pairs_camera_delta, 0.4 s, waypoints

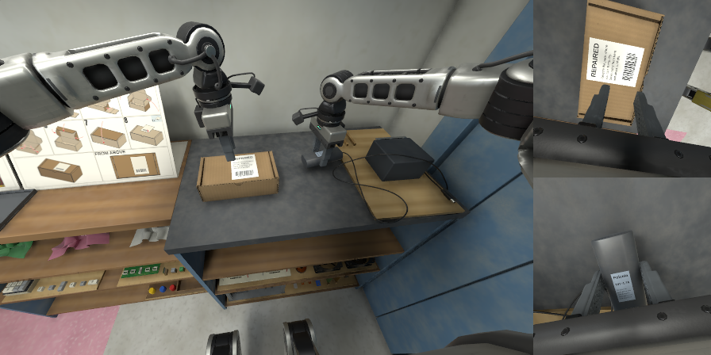R 165 -66 581, 0 69 72, -26 -69 67, 48. L -88 -66 448, 8 68 72, 12 71 -69, 34. Base. Camera 1233, 0 -69 -72

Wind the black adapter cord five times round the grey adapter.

R: position x=-28 y=+20 z=-21 rotation rx=-0.1 ry=-14.1 rz=-14.7 grip=-10 | L: position x=+0 y=+0 z=+0 | base forward=+0 left=+0 turn_left=+0.0
